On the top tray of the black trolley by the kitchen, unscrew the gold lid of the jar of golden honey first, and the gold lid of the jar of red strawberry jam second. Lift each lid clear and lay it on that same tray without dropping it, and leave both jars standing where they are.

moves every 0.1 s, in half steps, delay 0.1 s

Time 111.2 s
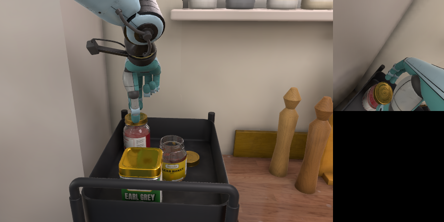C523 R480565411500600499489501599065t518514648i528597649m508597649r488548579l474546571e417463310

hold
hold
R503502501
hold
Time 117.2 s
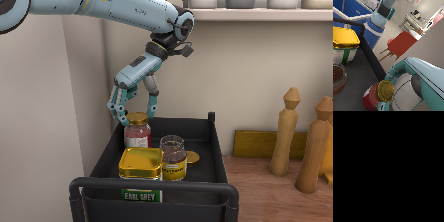C523 R480570411500600501413501451052t518520648i528590649m507589648r488551567l474549560e438497345

hold
hold
hold
R500502500
R499500498
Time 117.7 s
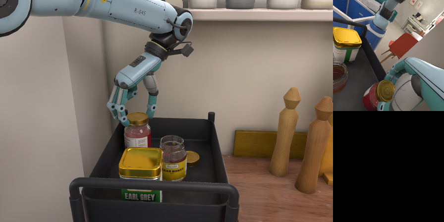C523 R480570411500600501414500449052t518520648i528590649m507589648r488551567l474549560e437498346

R499488498
R500478500
R498476501
hold
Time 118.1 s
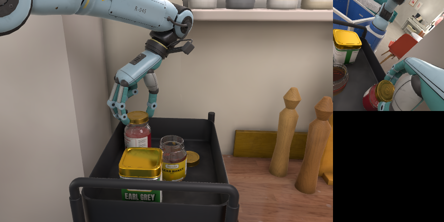C523 R481568411500600500414500449052t517520648i529591649m507590648r488551567l474549560e437497346

hold
hold
R493498500
R493496500500502500500t505537490i498481496
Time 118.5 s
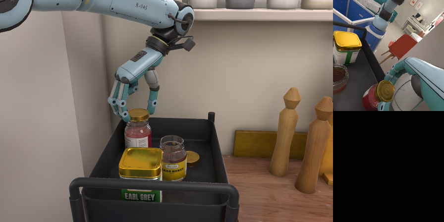C523 R481567411500600500414500449052t517520648i529590649m507590648r488551567l474549560e437496345

R493484500500516500500
R496470501500532500500
R505454497500544500500
R518448498500546500500
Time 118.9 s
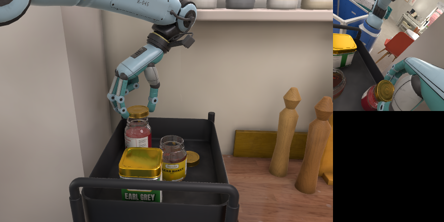C523 R481562411500600500407500463052t518520648i529591649m507590648r488551567l474549560e437493343

R538458496500546500500
R553474496500546500500
R566490494500548500500
R569498494500548500500
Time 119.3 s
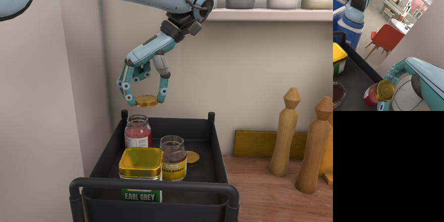C523 R488557410500600500401500488052t518520648i529591649m507590648r488551567l474549560e441492339

R563500493502546499500
R552502494502546499500
R527498496502550499500
R503494498501558497500
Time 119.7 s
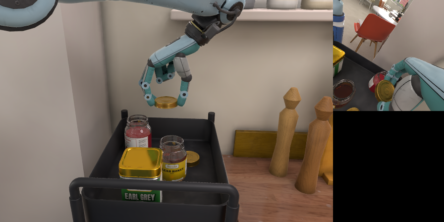C523 R501558409499600500402499517052t518520648i529591649m507589648r488551567l474549560e447494335

R484490499501578497500
R476486497499598496500
R473486496502610496500
R476486500502616496500
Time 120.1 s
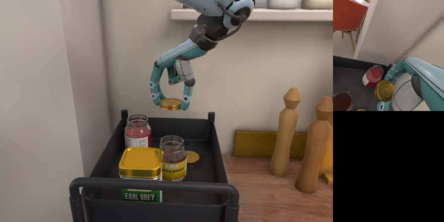C523 R503558409499600499422500563052t518520648i529591649m507589648r488551567l474549560e440480324

R479488502502616496500
R487492502501618497500
R492498503501616497500
R499504503501612497500
